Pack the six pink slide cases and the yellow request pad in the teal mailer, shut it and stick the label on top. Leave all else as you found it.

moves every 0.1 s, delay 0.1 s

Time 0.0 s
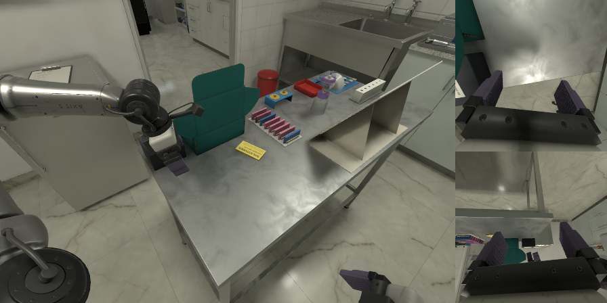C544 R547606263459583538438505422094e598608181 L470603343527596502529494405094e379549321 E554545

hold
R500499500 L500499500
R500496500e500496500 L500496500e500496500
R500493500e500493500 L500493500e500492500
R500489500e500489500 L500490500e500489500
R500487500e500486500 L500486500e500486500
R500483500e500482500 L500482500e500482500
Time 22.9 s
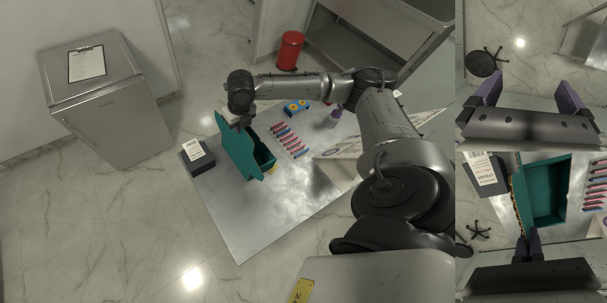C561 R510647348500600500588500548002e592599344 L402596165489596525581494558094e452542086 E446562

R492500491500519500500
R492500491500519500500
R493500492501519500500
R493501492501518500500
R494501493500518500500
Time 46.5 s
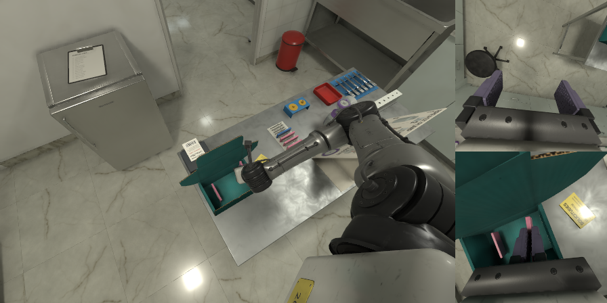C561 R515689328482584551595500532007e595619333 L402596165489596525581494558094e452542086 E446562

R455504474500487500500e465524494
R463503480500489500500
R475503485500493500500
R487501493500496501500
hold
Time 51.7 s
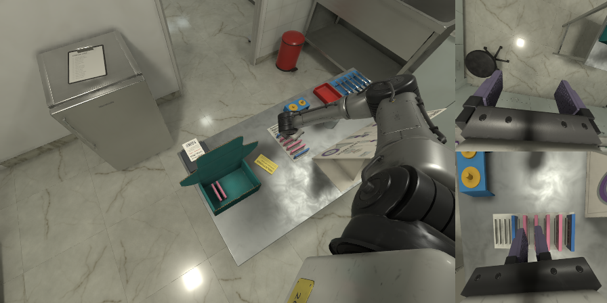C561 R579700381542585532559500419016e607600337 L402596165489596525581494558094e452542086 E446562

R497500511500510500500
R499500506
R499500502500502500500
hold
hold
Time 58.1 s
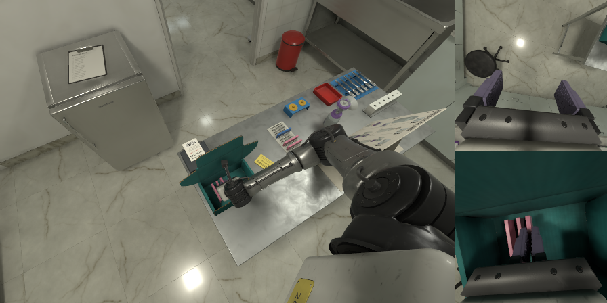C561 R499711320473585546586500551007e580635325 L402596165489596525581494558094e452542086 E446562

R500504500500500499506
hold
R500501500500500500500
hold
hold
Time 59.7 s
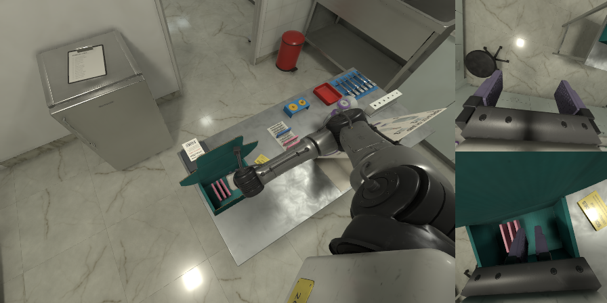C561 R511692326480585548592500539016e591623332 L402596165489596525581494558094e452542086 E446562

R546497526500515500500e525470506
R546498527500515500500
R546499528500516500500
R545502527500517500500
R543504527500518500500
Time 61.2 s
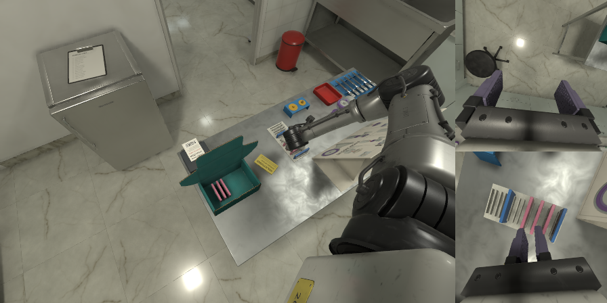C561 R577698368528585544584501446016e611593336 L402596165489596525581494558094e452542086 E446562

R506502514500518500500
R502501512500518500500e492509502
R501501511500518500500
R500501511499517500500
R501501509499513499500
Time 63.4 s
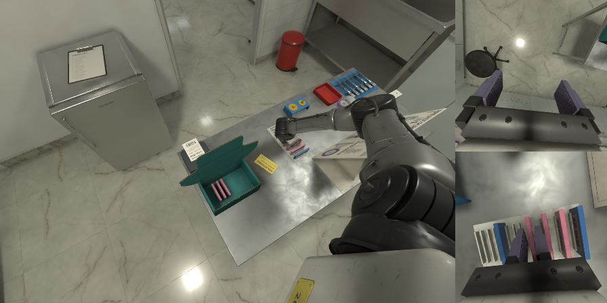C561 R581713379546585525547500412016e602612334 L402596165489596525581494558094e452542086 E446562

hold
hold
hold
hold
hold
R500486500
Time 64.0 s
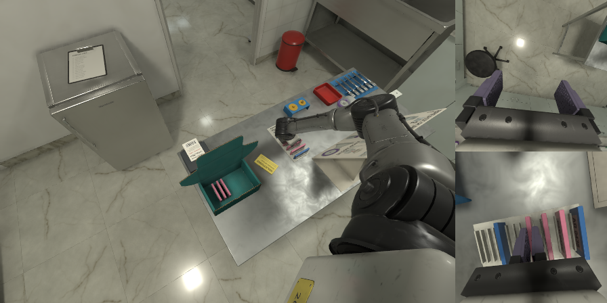C561 R581713379546585525548500412007e602612334 L402596165489596525581494558094e452542086 E446562

R500472499500500500500
R501469496500495499500
R500476492499488498500
R500485488499483498500
R500489488499482499500
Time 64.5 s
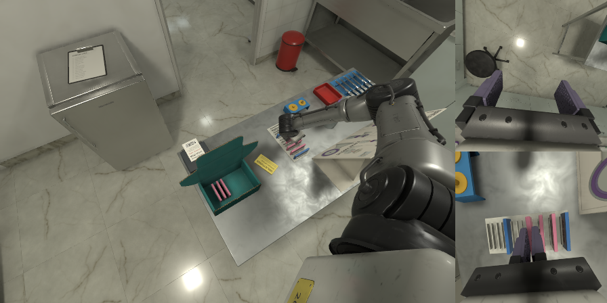C561 R581701377543585530558499419007e607601336 L402596165489596525581494558094e452542086 E446562

R499491487499482499500
R496491487499481498500
R490492484500481498500
R483492482500481499500
R474492478499482498500
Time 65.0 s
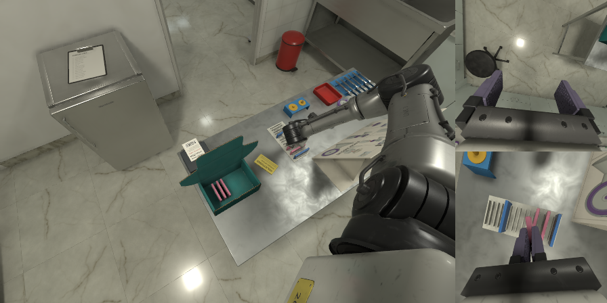C561 R578696369532584543583497444007e611593337 L402596165489596525581494558094e452542086 E446562

R468491476499482498500
R463491474500481499500
R462491473500481499500
R461491473499482498500e492513501
R461491474499482498500
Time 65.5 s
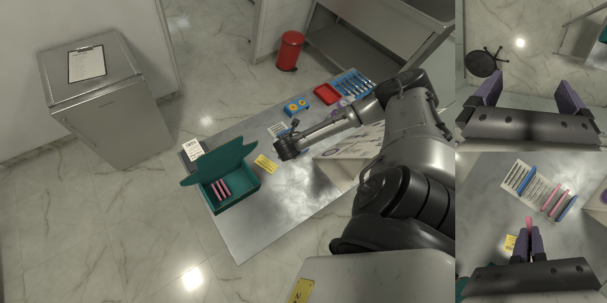C561 R560691355518584551597493476007e610595336 L402596165489596525581494558094e452542086 E446562

R461492474500481499500
R462494473500481498500
R461497474500481498500
R460499476499482499500
R460502477499482499500
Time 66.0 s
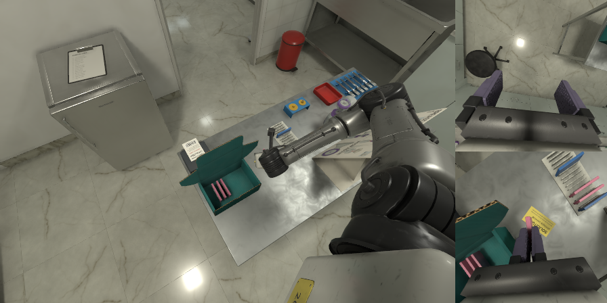C561 R538688341502584554599490511007e605605336 L402596165489596525581494558094e452542086 E446562

R460504478500481499500
R461506477500481498500e478523497
R463506478499482498500
R469504484499486499500
R479503488500490500500
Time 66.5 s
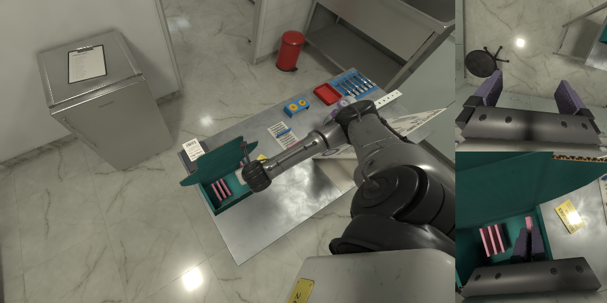C561 R517690329487585552589487544007e594618334 L402596165489596525581494558094e452542086 E446562

R489501494500494500500
hold
R500500500
hold
hold
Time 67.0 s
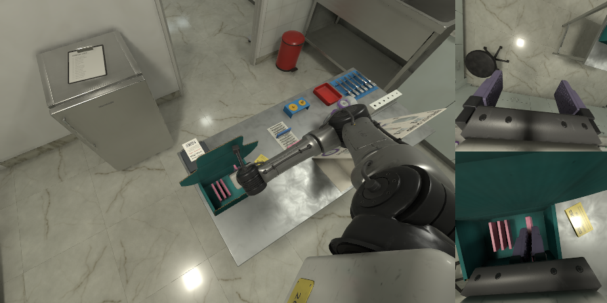C561 R513691327483585550586487550007e591622333 L402596165489596525581494558094e452542086 E446562

hold
R500514500
R500528500500501500500
R500535500
R499536501
R499533501e492513492
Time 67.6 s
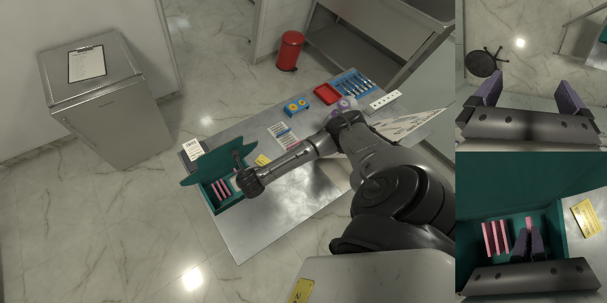C561 R513701327484585551586487549007e589626330 L402596165489596525581494558094e452542086 E446562

R499528500e492511494
R500518501
R501510500500500500510
R500503500500500500506
hold
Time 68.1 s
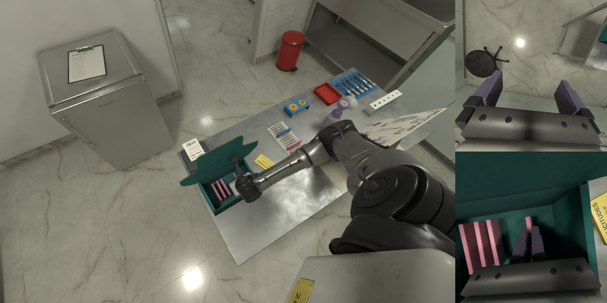C561 R513713327484585551586487549007e586631327 L402596165489596525581494558094e452542086 E446562

R500501500
hold
R500500501
hold
hold
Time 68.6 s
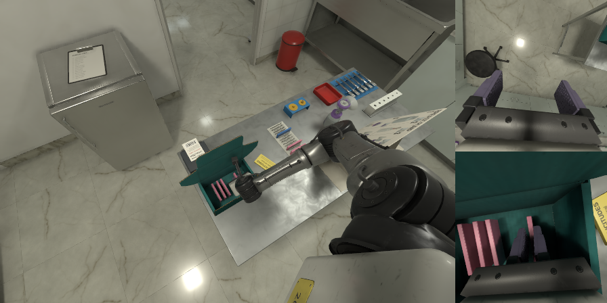C561 R513714327484585551586487549013e586632326 L402596165489596525581494558094e452542086 E446562

hold
hold
hold
R501485499
R501469498500500500503
R502459499
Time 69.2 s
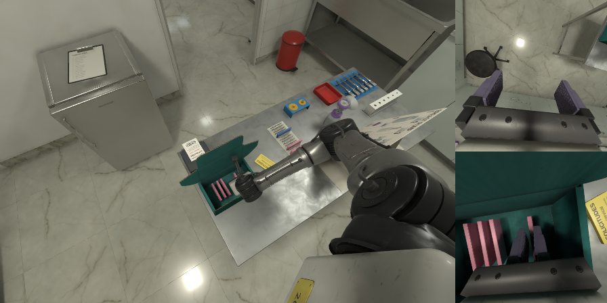C561 R513709327484585551586487549013e587631327 L402596165489596525581494558094e452542086 E446562

R505457500500502500500
R517466507500508501500e514477512
R530479515500514501500
R538489520500517501500
R540494521500518501500
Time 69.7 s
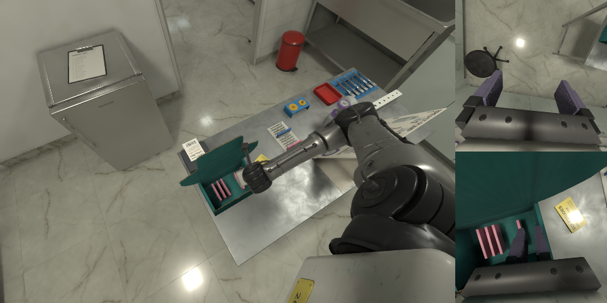C561 R522692331490585552592488537016e595619333 L402596165489596525581494558094e452542086 E446562

R540496522500518501500
R539498523501518502500
R539500524501519502500
R539503524500519501500
R539505525500518501500
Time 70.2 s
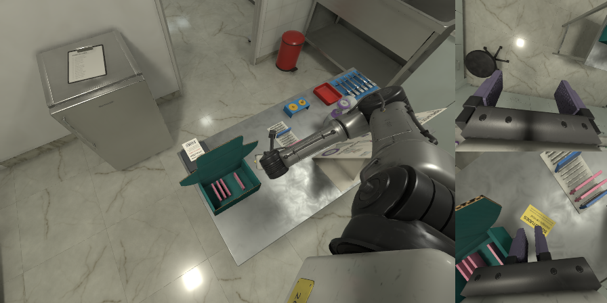C561 R543691343506584554600491503016e605607335 L402596165489596525581494558094e452542086 E446562

R539507525501518502500
R539508526501519502500
R539509527500519501500
R539509527500518501500
R538509525500518501500
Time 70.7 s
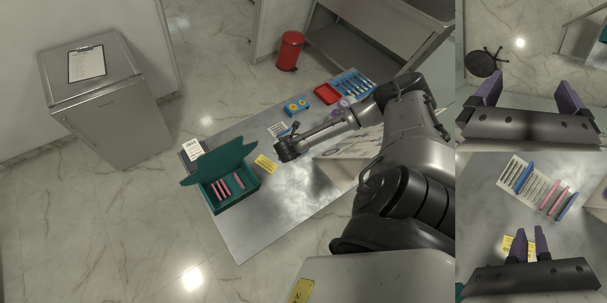C561 R565695357522584549595494468016e610597336 L402596165489596525581494558094e452542086 E446562

R535508523500518502500
R530507522501518502500
R523505518501518501500e498497502
R516504513500519502500
R509502510500519502500
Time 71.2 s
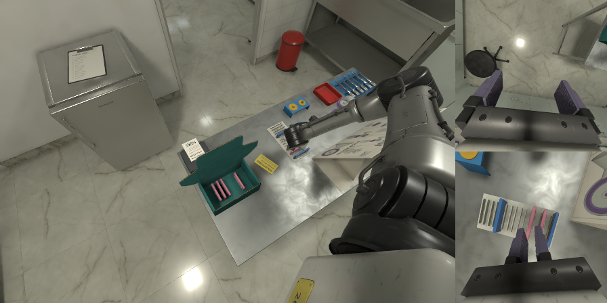C561 R581699369535585540579497438016e611594336 L402596165489596525581494558094e452542086 E446562

R506502506500518501500
R504501505500518501500
R503500506500517502500
R503500505501514501500
R502501503500510501500
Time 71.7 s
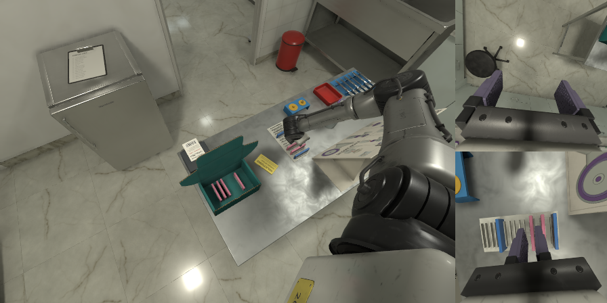C561 R584700373543586527554500416016e610596336 L402596165489596525581494558094e452542086 E446562

R501501501500505500500
hold
R501500500500500500500
hold
hold
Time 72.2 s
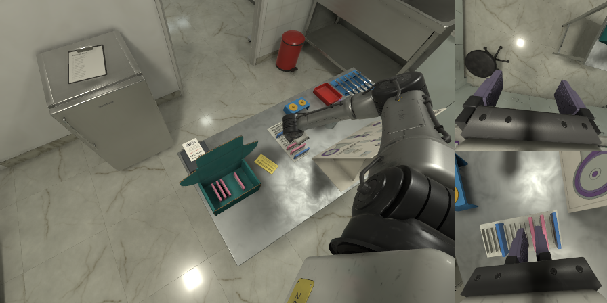C561 R585700373545586524548500412016e609597336 L402596165489596525581494558094e452542086 E446562

hold
R499511500
R499522500500499500500
R499526498
R500523499
R500517500
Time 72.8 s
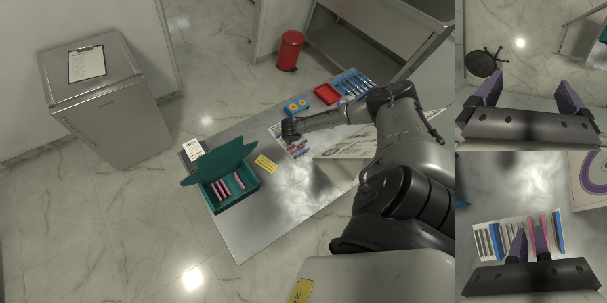C561 R584708373545586525549500413016e607604335 L402596165489596525581494558094e452542086 E446562

R499512500
R499506500
hold
hold
R500500500500500500484
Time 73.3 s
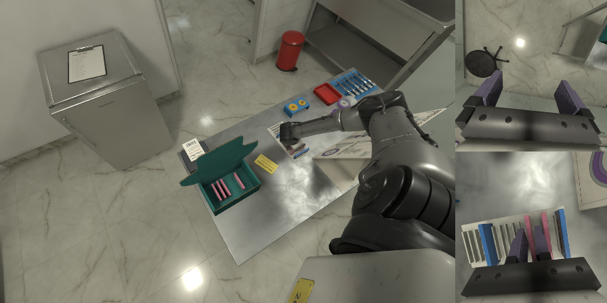C561 R584713373544586525549500413016e606609333 L402596165489596525581494558094e452542086 E446562

hold
hold
hold
hold
hold
hold
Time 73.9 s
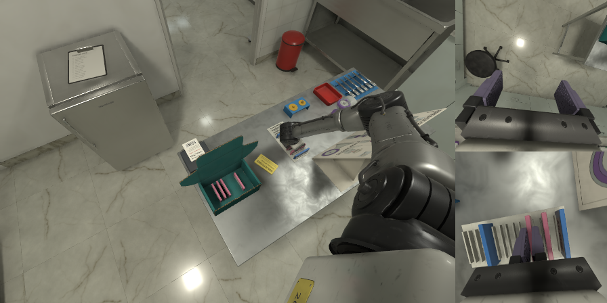C561 R584713373544586525549500413007e606609333 L402596165489596525581494558094e452542086 E446562

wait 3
R500486500
R499472499500499500500
R493470495500494500500
R485477488500488500500
R478484483500484500500
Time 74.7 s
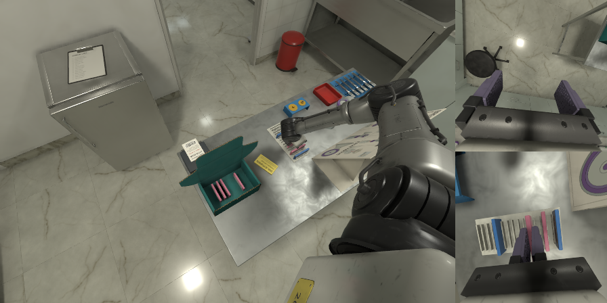C561 R582703371542586528554501416007e608601335 L402596165489596525581494558094e452542085 E446562

R477489483500482500500
R476491483500482500500
R475491483500482500500
R475491483500482500500
R475492482500481500500
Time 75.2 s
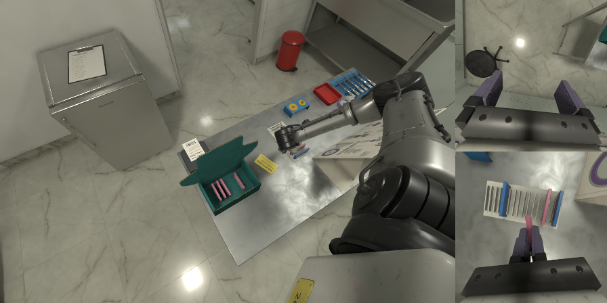C561 R569697362531586540579501439007e610597336 L402596165489596525581494558094e452542086 E446562

R475492482500481500500
R475491482500482500500
R475491482500482500500
R476492481500481500500
R475492481500481500500e496502502
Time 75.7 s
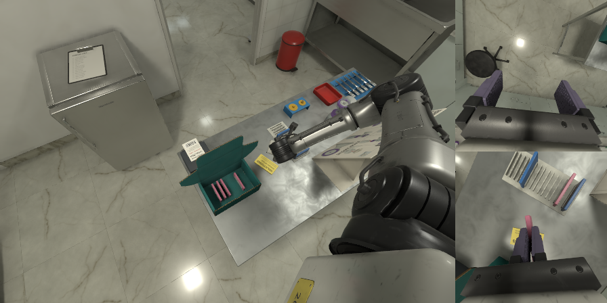C561 R555692352515586549595500470007e609598336 L402596165489596525581494558094e452542086 E446562

R475491481500482500500
R473492482500482500500
R472495480500482500500
R468497478500482500500
R464499478500481500500
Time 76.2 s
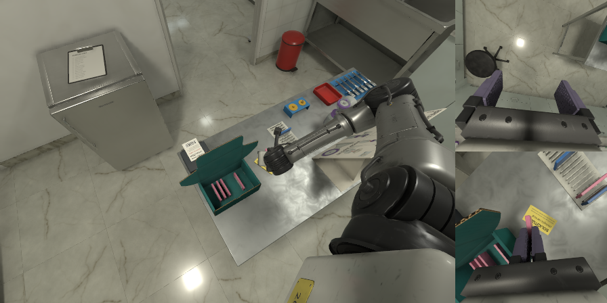C561 R541688341498586551600500504007e607601336 L402596165489596525581494558094e452542086 E446562

R460501477500481500500
R458504476499482500500
R456505475500482500500
R457506476500482500500e476526496
R465504481500486501500e479518498
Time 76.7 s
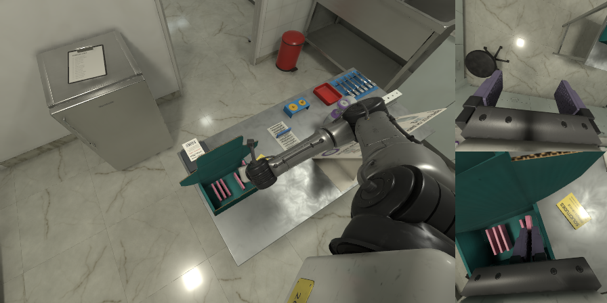C561 R518690329481586547593500538007e598615334 L402596165489596525581494558094e452542086 E446562

R476502487500490501500
R489502493
R496501497500498500500
hold
hold
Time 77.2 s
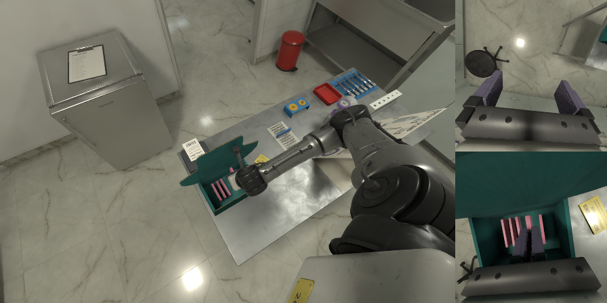C561 R509691324474586545587500550007e591622333 L402596165489596525581494558094e452542086 E446562

hold
R499514502
R498528503
R498535502
R499535502
R499533502
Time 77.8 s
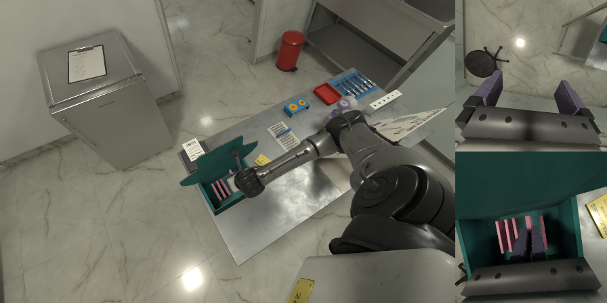C561 R509701325474586545587500550007e590626330 L402596165489596525581494558094e452542086 E446562

R499528501
R500518500e494506497
R501510500499499500510e496502500
R500504502500499500506
R500501500500500500500
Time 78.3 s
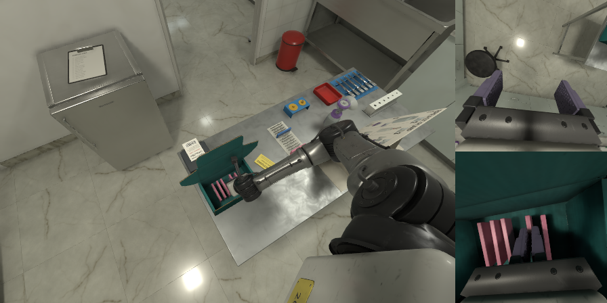C561 R508713325474586544587500550007e587631327 L402596165489596525581494558094e452542086 E446562

hold
hold
hold
hold
hold
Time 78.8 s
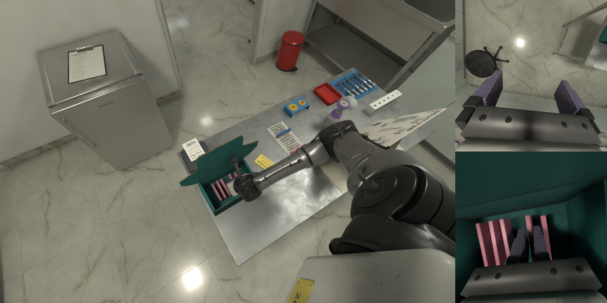C561 R508714325474586544587500550013e587632326 L402596165489596525581494558094e452542086 E446562

R501485499
R501470499500500500503
R502459500
R505457500500502500500
R518466508500507500500e515476512
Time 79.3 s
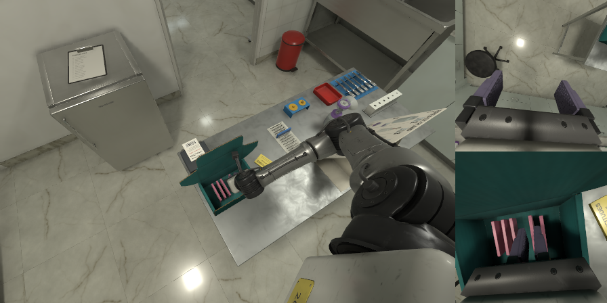C561 R509700325474586544587500550013e590627329 L402596165489596525581494558094e452542086 E446562

R533479518500513500500e520473510
R542489524500517499500e523472508
R545494524500519500500
R543496524500519500500
R542498523500518500500
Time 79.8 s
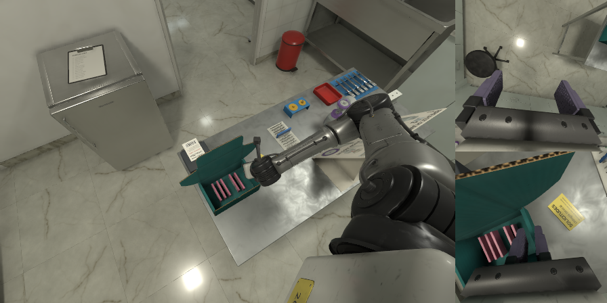C561 R528691335487586549597501524016e601613334 L402596165489596525581494558094e452542086 E446562

R539499522500518500500
R535501519500518500500
R532503517500519500500
R529504516500519500500
R527505516500518499500
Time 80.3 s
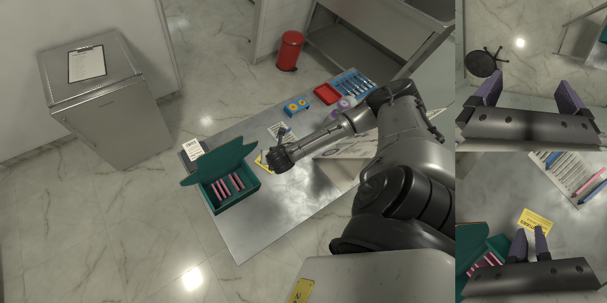C561 R548691345504586551599501490016e608601335 L402596165489596525581494558094e452542086 E446562

R527506516500518499500
R527506515499518500500
R527506514499518500500
R527505514500519500500
R527505514500519500500
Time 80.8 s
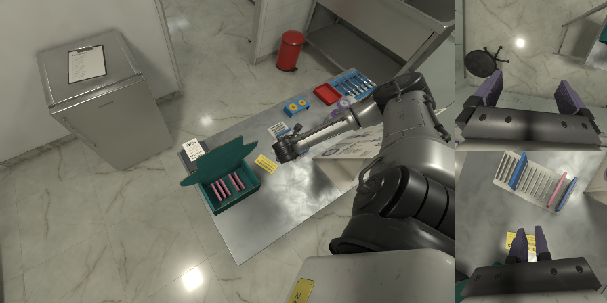C561 R562695354522587545590500457016e610597336 L402596165489596525581494558094e452542086 E446562

R526506514500518500500
R526506514500518500500
R526505514500518500500
R527505515500518500500
R526505514500518500500
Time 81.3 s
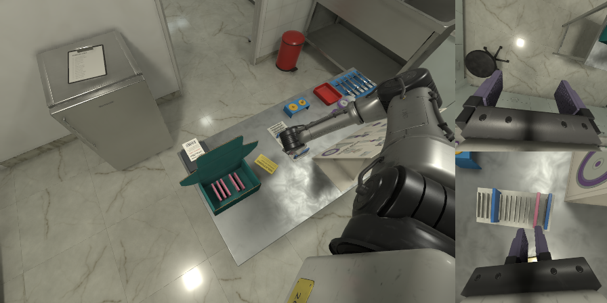C561 R577698361535587535570501429016e611595336 L402596165489596525581494558094e452542086 E446562

R525505513500517500500
R520504510500514500500
R513503507500510500500
R506502504500505500500
R503501501
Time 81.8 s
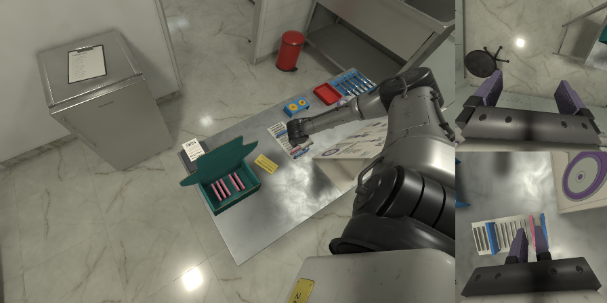C561 R587700367543587525549501413016e612594336 L402596165489596525581494558094e452542086 E446562

R501500500
hold
hold
R500511500e496509500
R501522500500501500500
R500526499
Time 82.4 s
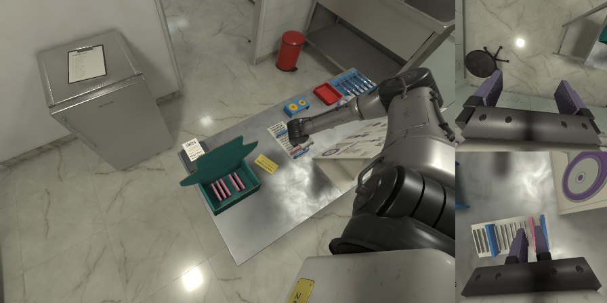C561 R588702367543587525549501413016e611595336 L402596165489596525581494558094e452542085 E446562

R500523499
R500517500
R500512500
hold
R500502500
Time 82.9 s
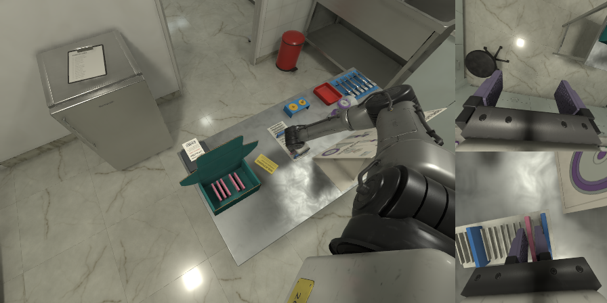C561 R588712367544587525548500413016e609605333 L402596165489596525581494558094e452542086 E446562

hold
R500500500500500500484
hold
hold
hold
hold
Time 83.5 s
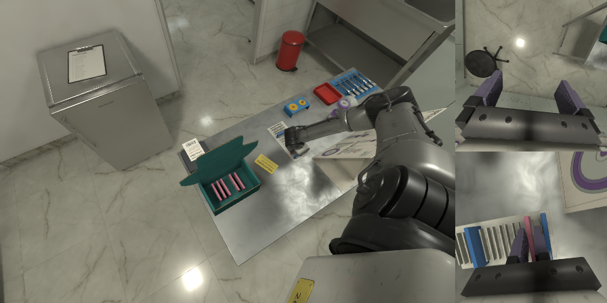C561 R588713367544587525549501413009e609606333 L402596165489596525581494558094e452542086 E446562

hold
hold
hold
R500486499
R499472499499499500500
R492470495499493499500
